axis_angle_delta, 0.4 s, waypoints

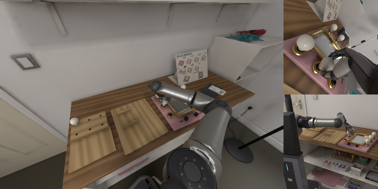R 369 -489 91, -1 0 -100, -29 -96 0, 43, tips 12 13 104, 20 68 105, 5 68 105, -8 36 47. Base. Head -40 43. Camera 114 -56 601, 56 -47 -68, -64 -76 0

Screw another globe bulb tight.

position: -0.1 -0.1 0.0; rotation: 0.15 0.04 0.99 49.3; gripper: 4.9; thumb: 0.0 -0.4 0.0; index: 0.0 0.2 0.0; middle: 0.0 0.3 0.0; ring: 0.0 -0.1 0.4
base: 0.0 0.0 0.0
